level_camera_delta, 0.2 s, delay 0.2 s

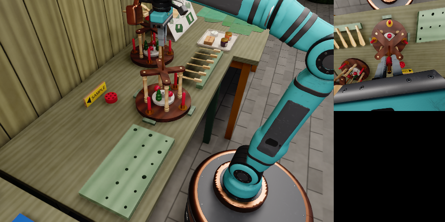R -17 428 845, 0 100 0, -33 0 -94, 15. Camera 742, 0 68 73, 100 0 0

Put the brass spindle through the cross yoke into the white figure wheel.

R500569500500500500491
